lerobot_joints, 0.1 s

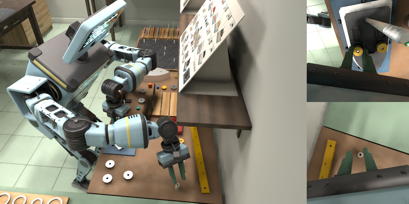R joints 134 24 -98 58 -111 81 77, 756 -287 71, 38 -33 -86, -66 -75 -1, 28. L joints 132 -5 -86 94 96 -93 5, 392 -116 62, 0 0 -100, 100 -8 0, 21. Torso joints 257. Base. Camera 866 -768 862, -31 70 -65, 92 39 -1
{"right_j1.pos": 133.6, "right_j2.pos": 24.2, "right_j3.pos": -98.2, "right_j4.pos": 58.0, "right_j5.pos": -111.0, "right_j6.pos": 81.2, "right_j7.pos": 77.0, "right_grip.pos": 25, "left_j1.pos": 132.1, "left_j2.pos": -5.1, "left_j3.pos": -85.8, "left_j4.pos": 94.3, "left_j5.pos": 96.4, "left_j6.pos": -92.9, "left_j7.pos": 5.4, "left_grip.pos": 19, "t1.pos": 256.5, "forward.pos": 0.0, "left.pos": 0.0, "turn_left.pos": 0.0}

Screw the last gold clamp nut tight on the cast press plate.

{"right_j1.pos": 133.6, "right_j2.pos": 24.2, "right_j3.pos": -98.1, "right_j4.pos": 57.9, "right_j5.pos": -110.9, "right_j6.pos": 81.2, "right_j7.pos": 76.9, "right_grip.pos": 25, "left_j1.pos": 131.5, "left_j2.pos": -5.0, "left_j3.pos": -85.2, "left_j4.pos": 94.3, "left_j5.pos": 95.8, "left_j6.pos": -93.7, "left_j7.pos": -5.1, "left_grip.pos": 0, "t1.pos": 256.5, "forward.pos": 0.0, "left.pos": 0.1, "turn_left.pos": 0.0}
